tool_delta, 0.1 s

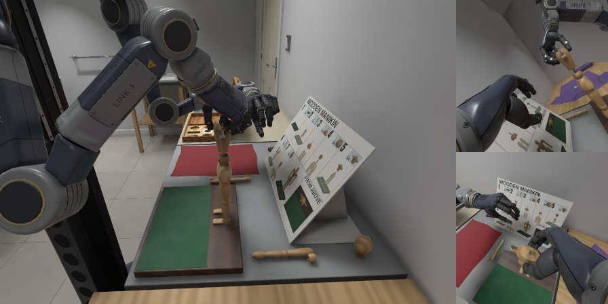R -18 199 516, -20 88 44, 98 17 11, 36, tips 15 22 124, 23 72 125, 7 73 125, -10 43 56, -22 42 51. L 93 259 650, 16 64 -75, -13 77 63, 43, tips 15 -18 125, 24 -76 126, 6 -75 125, -10 -41 66, -22 -39 60. Base. Camera 491, -1 46 89, 100 3 0

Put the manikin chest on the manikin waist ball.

R499501502500500500485t501512497i499493499m500494498r500500500l500500500 L500500500500500500501t500500500m500500500r500500499l500500500 B500500500
